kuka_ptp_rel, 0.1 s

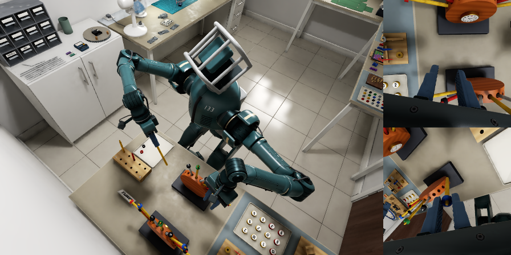R joints 120 20 -92 89 -48 75 -102, 407 52 282, -8 45 -89, -16 -89 -43, 17. L joints 135 84 -101 121 -81 100 -143, 373 369 242, 34 0 -94, -1 -100 0, 30. Torso joints 273. Base. Camera 610 473 1036, -40 -42 -81, -78 62 7

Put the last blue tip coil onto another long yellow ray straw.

R: PTP_REL {A1 -0.63, A2 -0.90, A3 1.33, A4 0.97, A5 0.12, A6 -1.93, A7 -0.21}
R: GRIP(11.2)
